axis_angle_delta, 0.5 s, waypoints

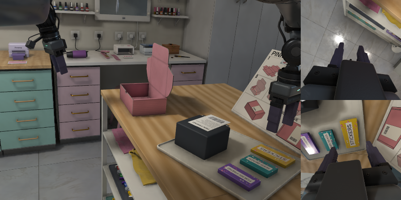R 415 -639 975, 0 0 -100, 89 -45 0, 77. L 450 179 1000, 20 -14 -97, -43 -90 4, 37. Base. Camera -394 -590 1276, 86 38 -33, 42 -91 6

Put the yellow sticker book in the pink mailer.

right position: 0.1 0.1 -9.0; rotation: -0.12 0.03 -0.99 0.6
base: 0.0 0.0 0.0
